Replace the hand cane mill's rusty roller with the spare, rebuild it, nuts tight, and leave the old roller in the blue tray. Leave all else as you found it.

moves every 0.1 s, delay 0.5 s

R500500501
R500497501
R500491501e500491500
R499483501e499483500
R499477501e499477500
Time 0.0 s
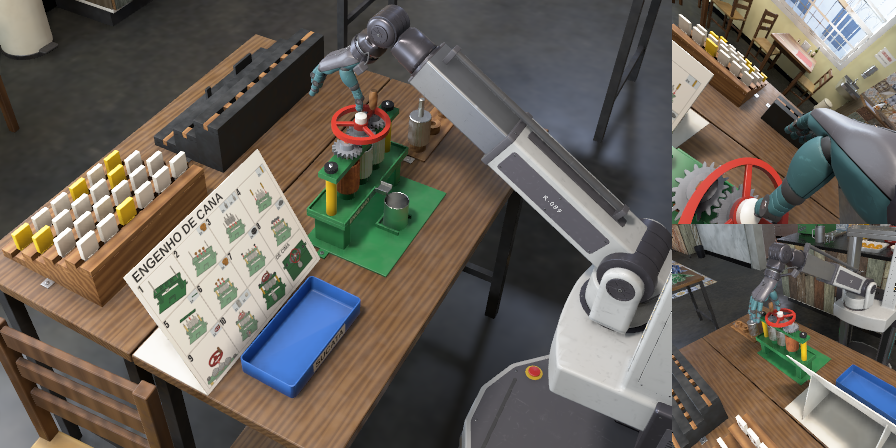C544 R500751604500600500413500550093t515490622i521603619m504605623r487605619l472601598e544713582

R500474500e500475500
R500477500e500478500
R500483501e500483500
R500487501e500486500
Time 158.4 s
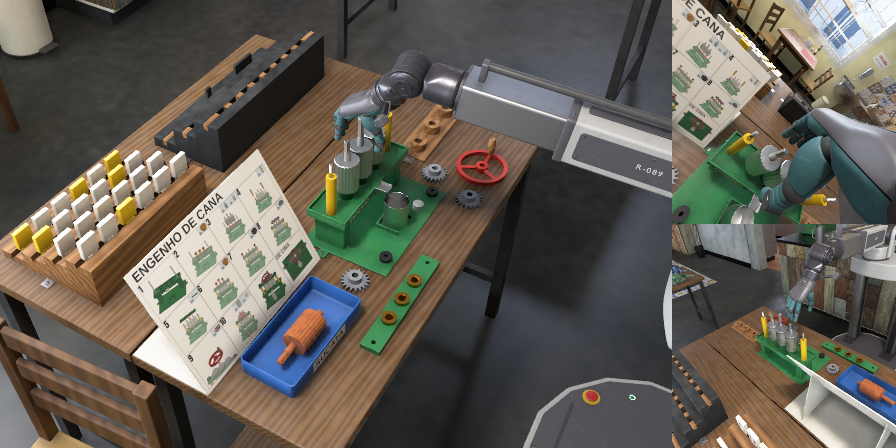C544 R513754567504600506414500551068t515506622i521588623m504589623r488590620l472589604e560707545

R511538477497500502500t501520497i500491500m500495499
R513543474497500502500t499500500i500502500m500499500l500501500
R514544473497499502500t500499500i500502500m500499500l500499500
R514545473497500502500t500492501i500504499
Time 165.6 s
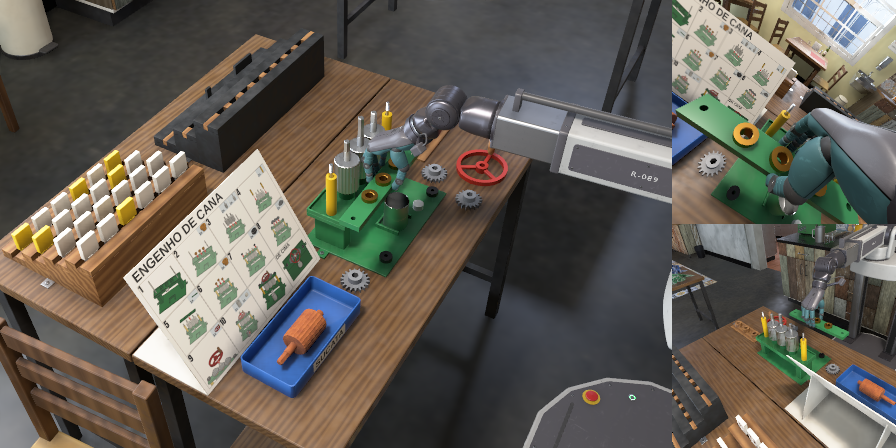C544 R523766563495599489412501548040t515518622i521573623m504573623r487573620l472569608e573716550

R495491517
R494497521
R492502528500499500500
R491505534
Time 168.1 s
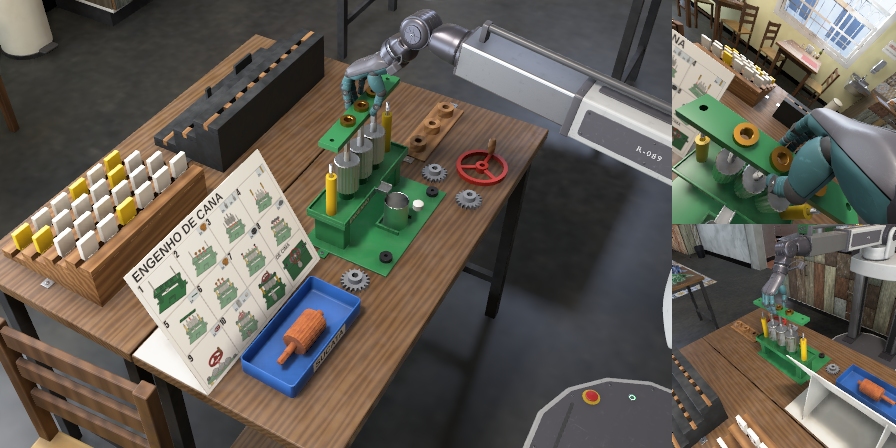C544 R513753596494599489413500549040t515518622i521573623m504573623r487573620l472569608e563706578

R500512500
R501512500
R501510500t503534487
R501504500
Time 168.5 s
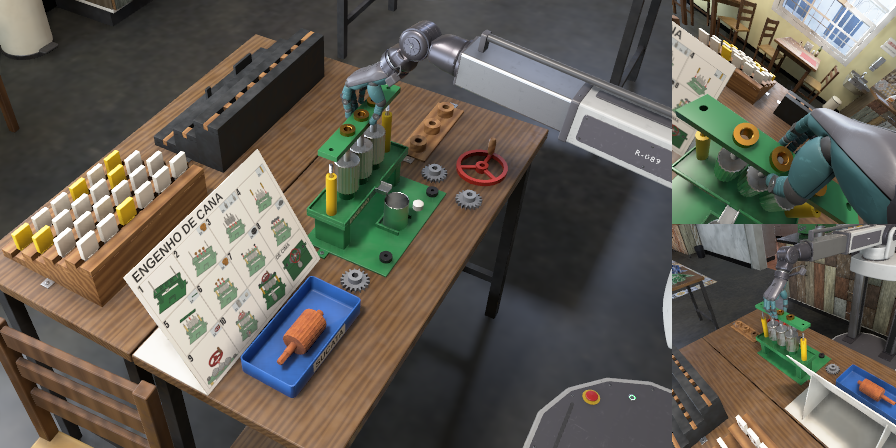C544 R513759596495599489413500549040t515518622i521573623m504573623r487573620l472569608e563711577

R500500500
hold
hold
hold
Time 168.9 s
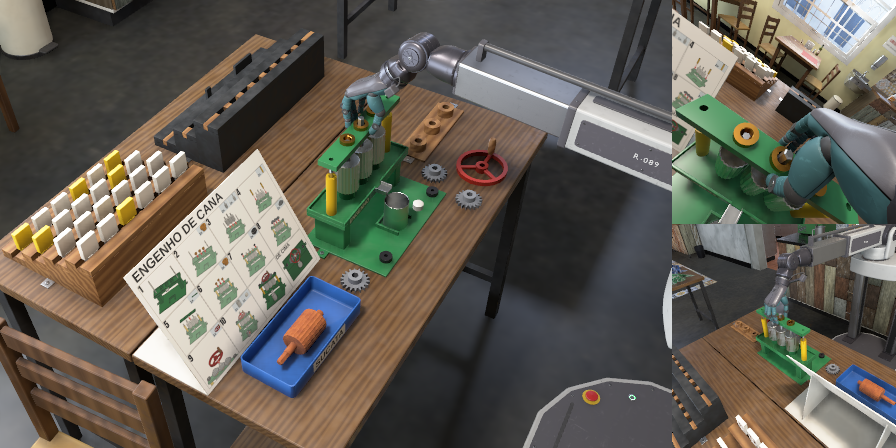C544 R513765596494599489413500549040t515518622i521573623m504573623r487573620l472569608e563716577

R501502501
R500506501501500500500
R500509501
R500509500
R500509500
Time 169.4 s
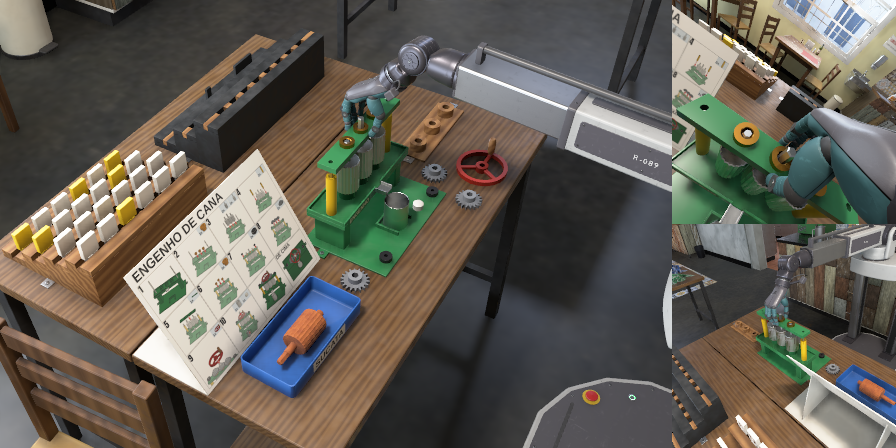C544 R513765596494599489413500549040t515518622i521573623m504573623r487573620l472569608e563717577

R500508500
R501504501
hold
R500499500
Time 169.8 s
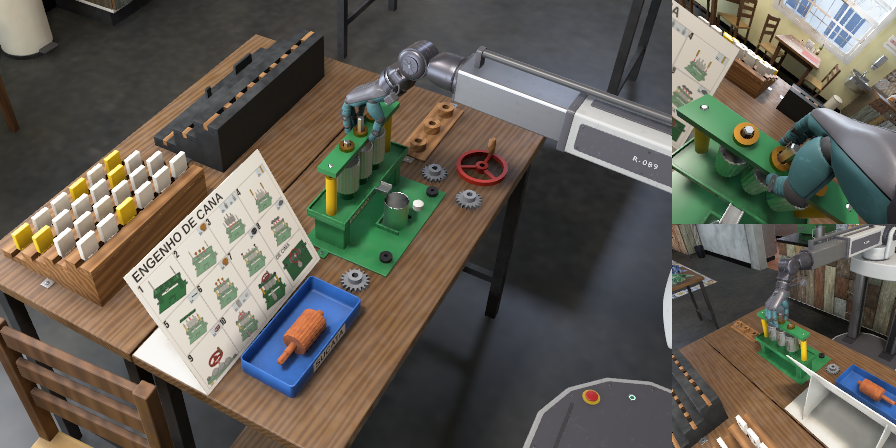C544 R513769596495599490413500549040t515518622i521573623m504573623r487573620l472569608e563721577

hold
hold
R500500500t501526492i500485497m501491497r500496499
Rt500509498i500495499m500497499r500499500
